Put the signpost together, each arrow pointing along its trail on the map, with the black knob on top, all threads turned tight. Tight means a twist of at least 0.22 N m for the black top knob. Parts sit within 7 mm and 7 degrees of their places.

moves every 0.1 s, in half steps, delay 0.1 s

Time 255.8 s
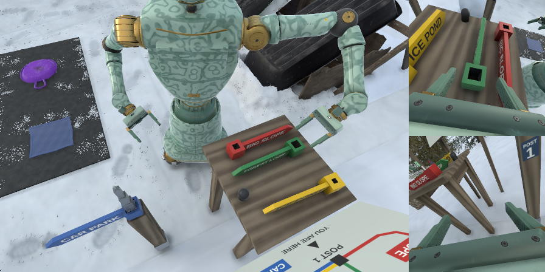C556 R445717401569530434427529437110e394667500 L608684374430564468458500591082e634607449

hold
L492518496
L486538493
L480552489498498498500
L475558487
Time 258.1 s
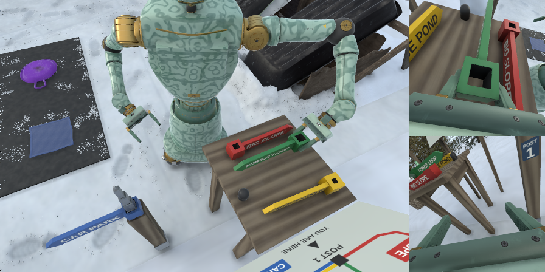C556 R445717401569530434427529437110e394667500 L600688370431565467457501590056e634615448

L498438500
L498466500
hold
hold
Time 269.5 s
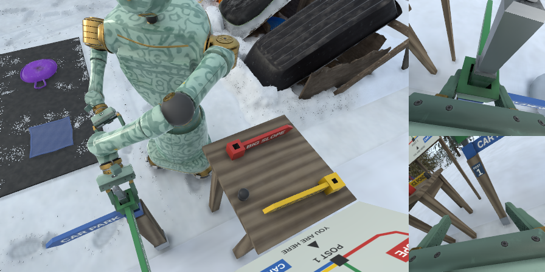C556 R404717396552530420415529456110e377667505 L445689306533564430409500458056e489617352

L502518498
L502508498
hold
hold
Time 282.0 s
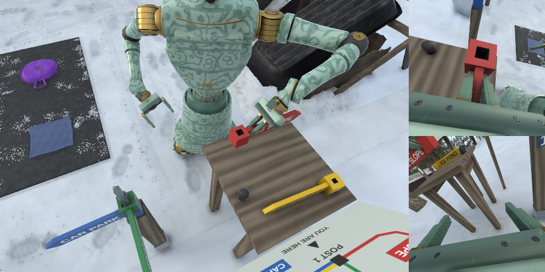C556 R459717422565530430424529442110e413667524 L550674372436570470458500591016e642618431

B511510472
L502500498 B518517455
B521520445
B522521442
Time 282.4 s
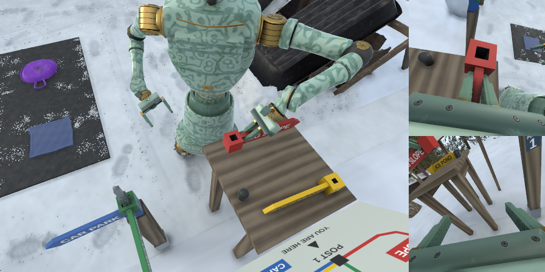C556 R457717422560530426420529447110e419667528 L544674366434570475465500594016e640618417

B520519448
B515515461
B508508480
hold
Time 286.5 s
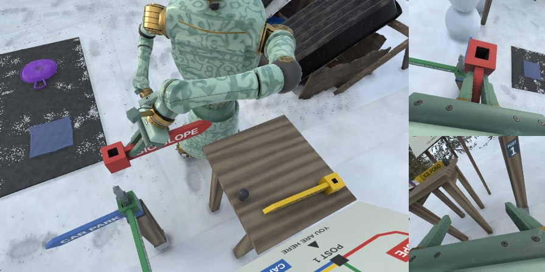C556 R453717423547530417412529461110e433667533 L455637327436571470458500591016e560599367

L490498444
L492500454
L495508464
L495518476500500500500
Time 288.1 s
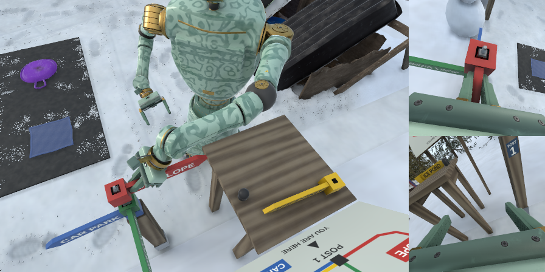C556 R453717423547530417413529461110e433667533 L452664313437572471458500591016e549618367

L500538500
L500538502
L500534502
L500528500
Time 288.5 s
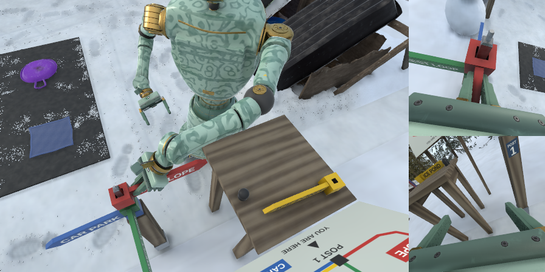C556 R453717423547530417412529461110e433667533 L452672313437572471458500591016e549623367

L500518500
L500508502
hold
L500502500
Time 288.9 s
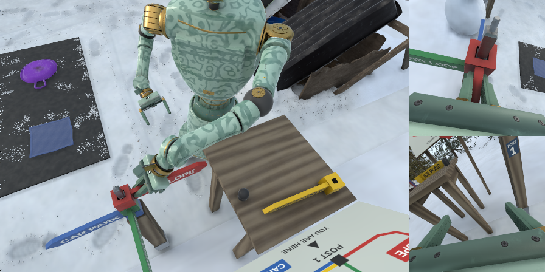C556 R453717423547530417412529461110e433667533 L453675313436572471458500591016e548625367

hold
hold
hold
L500498500500500500500
hold
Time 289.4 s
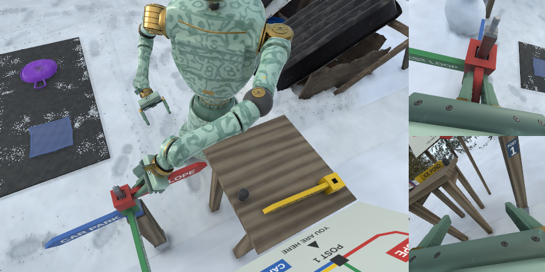C556 R453717423547530417412529461110e433667533 L452676313436571471458500591016e548625367

hold
hold
L500500500500500500530
hold
hold
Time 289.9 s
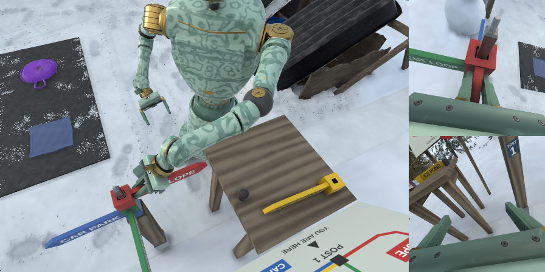C556 R453717423547530417412529461110e433667533 L452676313436571471458500591033e549625367

L500498502
hold
L512486508
L529468513
L549448520
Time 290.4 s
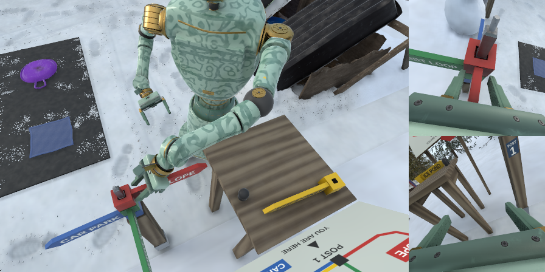C556 R453717423547530417413529461110e433667533 L453675314436571471458500591046e550625366

L563438526
L579442527
L593456522
L605472516
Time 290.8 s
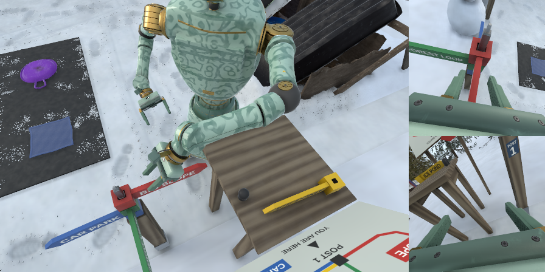C556 R453717423547530417413529461110e433667533 L466663319436571471458500591046e567615363

L609484512
L608490510500502500500
L610492508
L610492508
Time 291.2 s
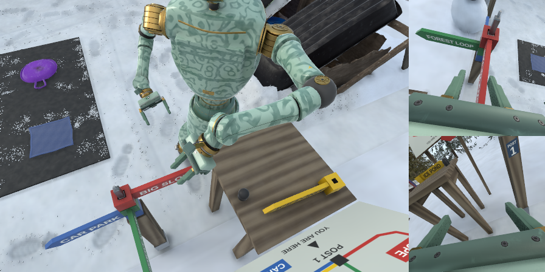C556 R453717423547530417413529461110e433667533 L486659321436571471458500591046e591611365

L610492510500502500500e595498536
L610492510
L610492508502502500500
L610494508
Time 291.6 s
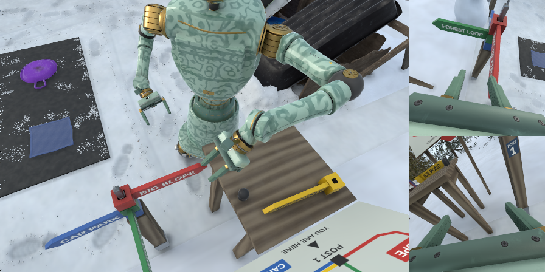C556 R453717423547530417413529461110e433667533 L512657323435571471459500591046e612611372

L610498508500502500500
L610500508500504500500
L610504508
L612510508
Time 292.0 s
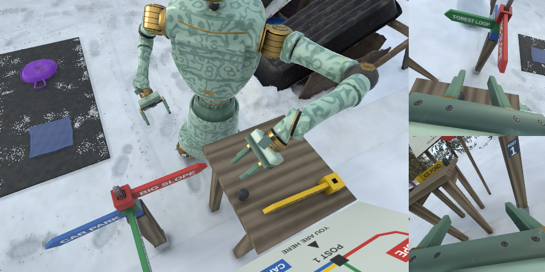C556 R453717423547530417413529461110e433667533 L536656324435570472460500592046e629615384

L610514510
L608516508500502500500
L608518508
L606522508
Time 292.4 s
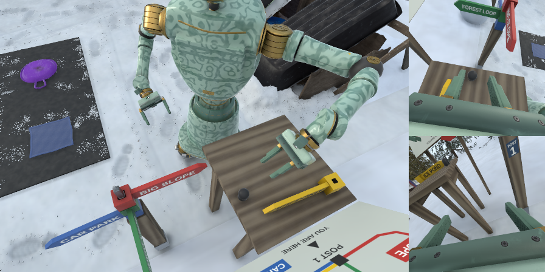C556 R453717423547530417413529461110e433667533 L560659326435570472461500592046e641619398

L606524508500502502500
L604526508
L604528508500502500536
L602530508
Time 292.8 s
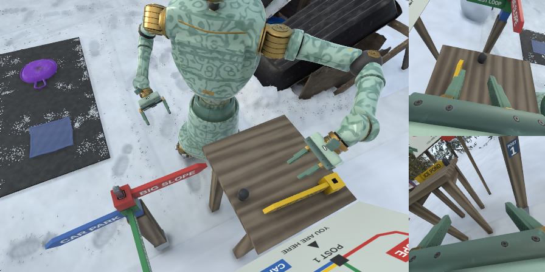C556 R453717423547530417413529461110e433667533 L580663328434570473462500592046e647621410

L602534506
L602536506
L602536508500502500500
L600538508
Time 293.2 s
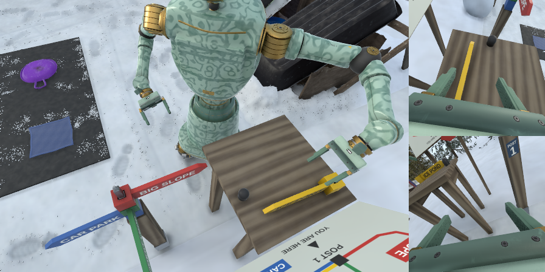C556 R453717423547530417412529461110e433667533 L603670329434570473462500593082e649622415

L598540506
L590538504500500500500
L580534505
L562528504500502500500
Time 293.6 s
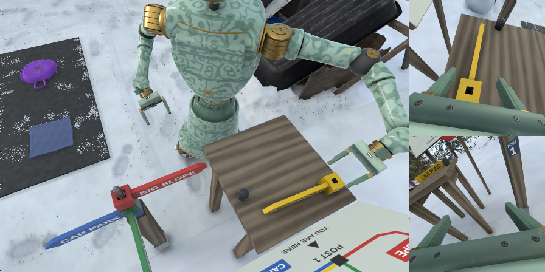C556 R453717423547530417412529461110e433667533 L627680331433570474463500593082e649623414

L548522502
L528512501
L510504502
hold
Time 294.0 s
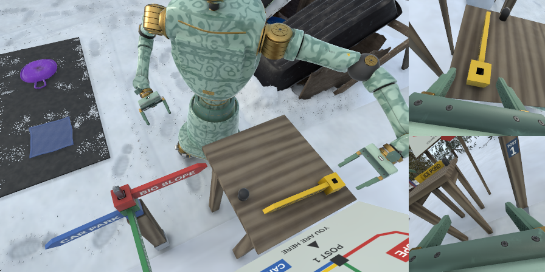C556 R453717423547530417412529461110e433667533 L637684331433569475464499593082e646624409

hold
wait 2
L500500500
L498502500
hold
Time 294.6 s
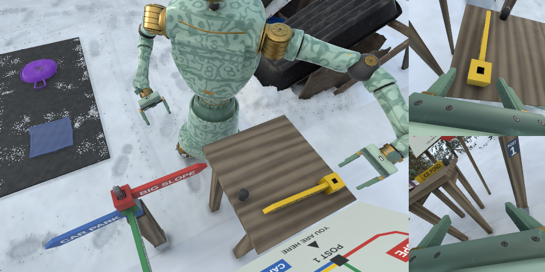C556 R453717423547530417412529461110e433667533 L638685331433570475464500593082e646624409

hold
L500498502
hold
L498504500
L488520498
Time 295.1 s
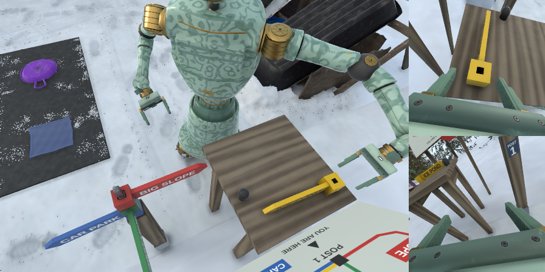C556 R453717423547530417412529461110e433667533 L637685332433570475464500593082e647624409

L478538497
L470552497
L466556497
L470550497498498500500
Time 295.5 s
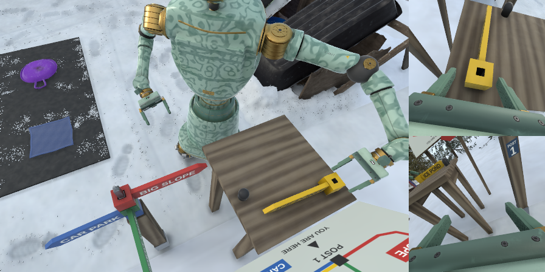C556 R453717423547530417412529461110e433667533 L633692331433570475464499593082e646626407

L476540497
L484528499
L490516498
L496506500
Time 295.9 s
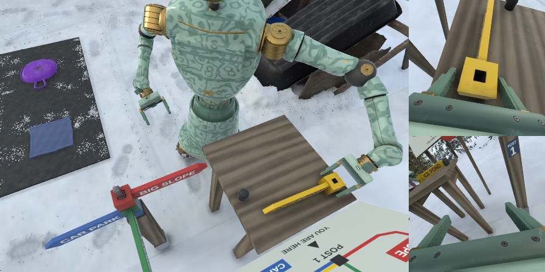C556 R453717423547530417412529461110e433667533 L628702330433569474463500593082e644628405

hold
hold
L500498500500500500462
hold
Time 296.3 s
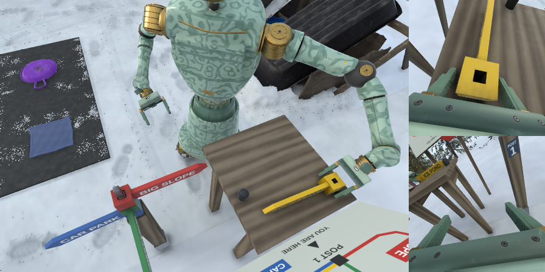C556 R453717423547530417412529461110e433667533 L627703330433569473463500593082e644628405

hold
hold
hold
hold
L500466500
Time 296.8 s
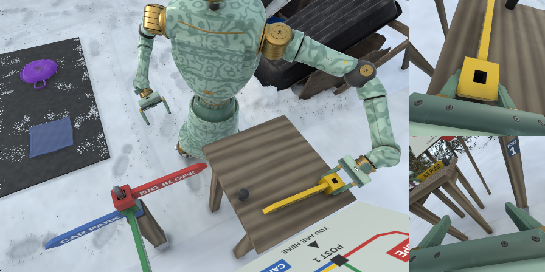C556 R453717423547530417412529461110e433667533 L627703330433569474463500593056e644628405

L500432502
L500408502
L500402502
L500416502
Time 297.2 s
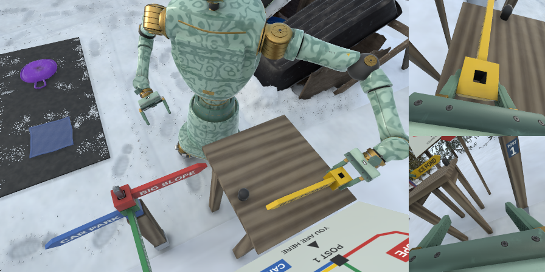C556 R453717423547530417412529461110e433667533 L627691330434570474463500593056e647625410

L500438502
L500468500
hold
hold
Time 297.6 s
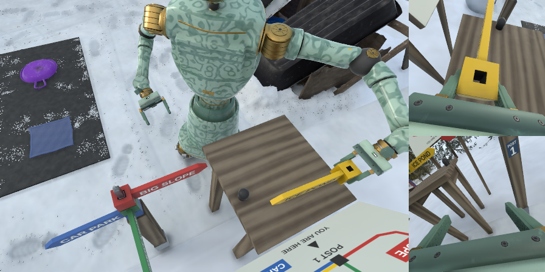C556 R453717423547530417412529461110e433667533 L628677330433570474463500593056e649622414

hold
hold
B502495502
B505487505
B508478508
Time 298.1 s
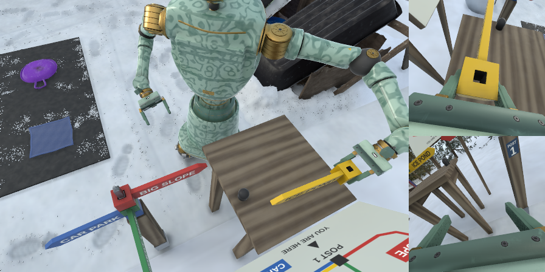C556 R453717423547530417412529461110e432667533 L627678330433570473463500593056e648622414

B511469510
B514461514
B517454517
B520448519
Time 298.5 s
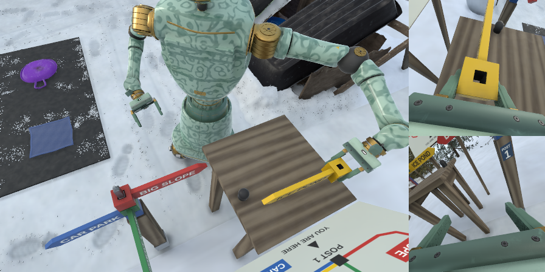C556 R441717419550530419414529458110e417667529 L619678333434569471460500592056e637622417

B522443520
B523440521
B524437523
B524436523
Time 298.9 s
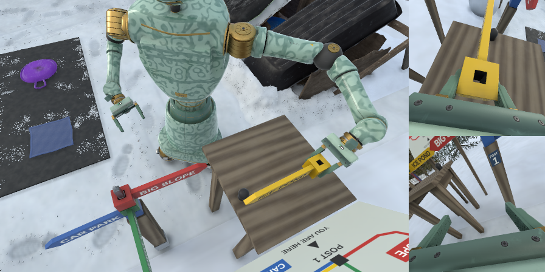C556 R422717413554530421416529454110e389667520 L604678336436570468456500590056e615622422

B525435523
B524438522
B523441521
B521445520
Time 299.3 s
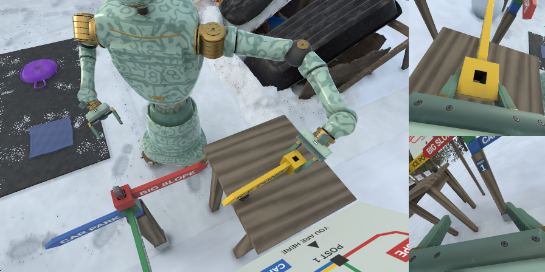C556 R398717404559530425420529448110e357667508 L584677339438570463449500586056e589622425

B519449518
B516456516
B513464513
B510473510
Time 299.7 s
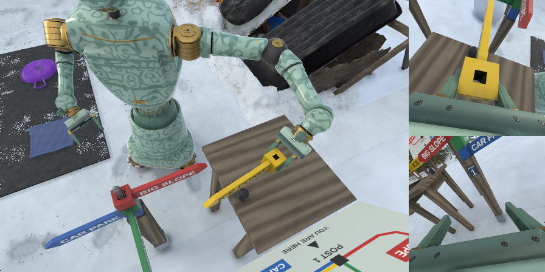C556 R376717393564530429423529443110e332667497 L566677341441570460444500583056e569622427

B507481506
B504490503
hold
hold
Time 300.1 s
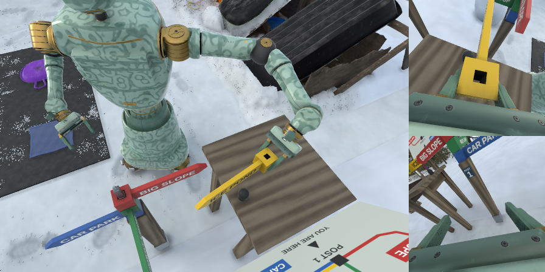C556 R369717390565530431424529441110e323667492 L560677341441570458442500582056e561622427

hold
hold
hold
hold
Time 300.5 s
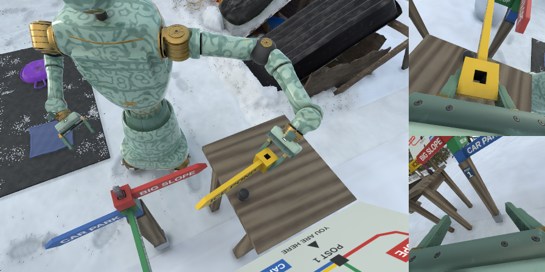C556 R369717390565530431424529441110e323667492 L560677341441570458442500582056e561622427

L498494500
L490472500
L478446501500502500500
L462428499500504500500
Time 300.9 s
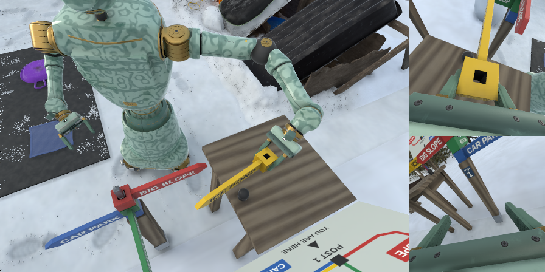C556 R369717390565530431424529441110e323667492 L560677341441570459442500582056e561622428

L446422498500506502500
L432424497
L422430495498504502500
L414440493498506502500
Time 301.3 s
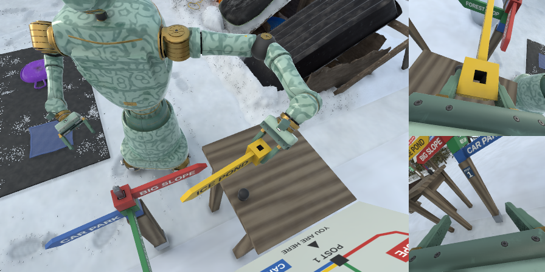C556 R369717390565530431424529441110e323667492 L551662340440570461445500583056e561620432

L408450492
L404458492500506502500
L402462494
L400468494498506502500
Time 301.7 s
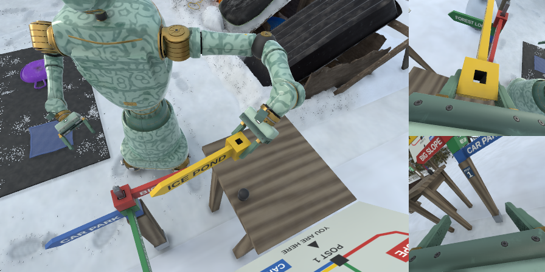C556 R369717390565530430424529441110e323667492 L529649338439570462447500585056e561620431

L398474492498506502500
L398480492500506502500
L398482492500506502500
L400486492
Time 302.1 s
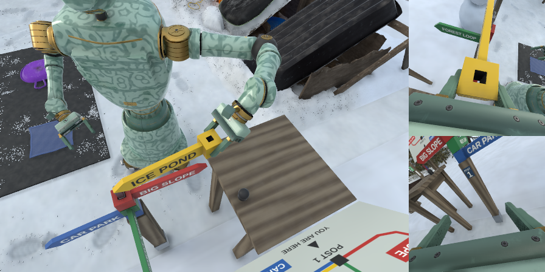C556 R369717390565530431424529441110e323667492 L509644337438569464450500587056e561619424

L398488492498504500500e488494442
L398490492498506500500e484492441
L396492492498506502500e475492431
L398496492500506502500e473494431
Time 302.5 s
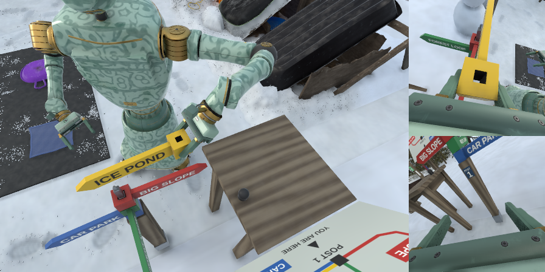C556 R369717390565530431424529441110e323667492 L487641335437570466453500588056e558619412

L404496492
L414498491498504502500
L428498493
L444498496500502502500
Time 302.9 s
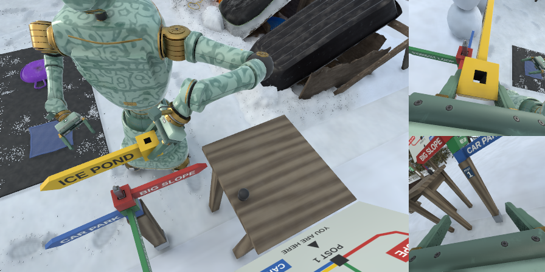C556 R369717390565530431424529441110e323667492 L463641333435569469457500590056e551618398

L460498498
L480500499498502500500
hold
L500498500
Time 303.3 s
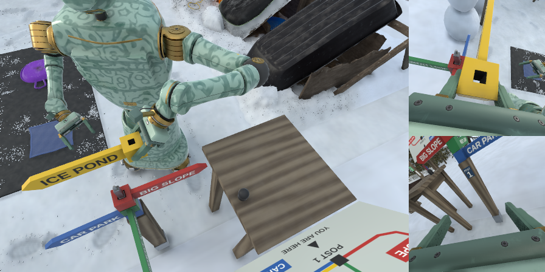C556 R369717390565530431424529441110e323667492 L454641332435569469458500591056e547617391

L500498500500500502500
hold
L498498498
L489496478
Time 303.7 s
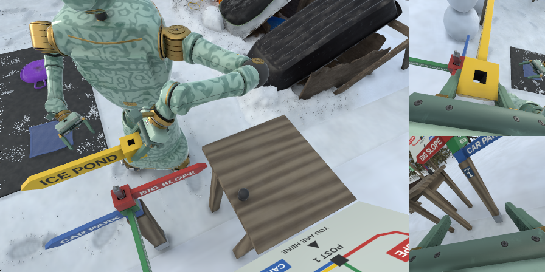C556 R369717390565530431424529441110e323667492 L454641332434569470458500591056e547617391

L476496455
L463498435
L459498430
L466498437
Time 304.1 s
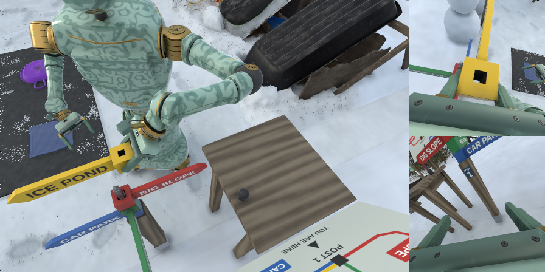C556 R369717390565530430424529441110e323667492 L449641323434569470458500591056e541617383

L472498445498498502500e461494464
L478500457
L481504467498500502500
L487516478
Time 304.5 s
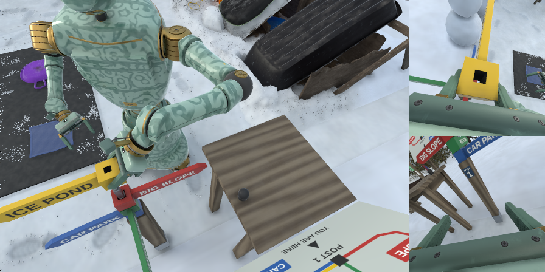C556 R369717390565530431424529441110e323667492 L442641310434569469458500591056e532616375

L493526486
L498532494
L500534498
L500530502
